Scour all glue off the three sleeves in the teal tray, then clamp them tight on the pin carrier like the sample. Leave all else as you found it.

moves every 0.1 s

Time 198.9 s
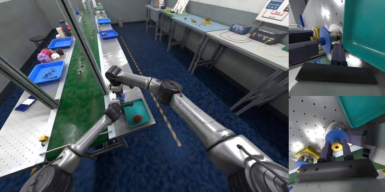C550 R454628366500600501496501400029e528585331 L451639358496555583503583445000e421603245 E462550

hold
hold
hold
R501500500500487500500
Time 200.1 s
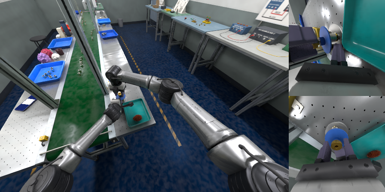C550 R454628366499600500600501493038e529582332 L451639358496555583503584445000e421603246 E462550

R501501500500440500500
R500500500500440500500
R500500500500440500500
R501500499500440500500
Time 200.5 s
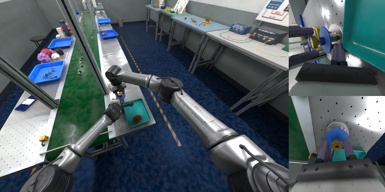C550 R454628366500600499570501572038e528581332 L451639358496555583503584445000e421603246 E462550

R501501499500440500500
R501501499500441500500
R501501500500441500500
R501500500500440500500
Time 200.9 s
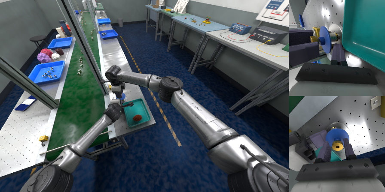C550 R454628366500600499491501600038e528580332 L451639358496555583503584445000e421603246 E462550

R501500500500440500500
R501500499500440500500
R501500499500440500500
R501500500500440500500
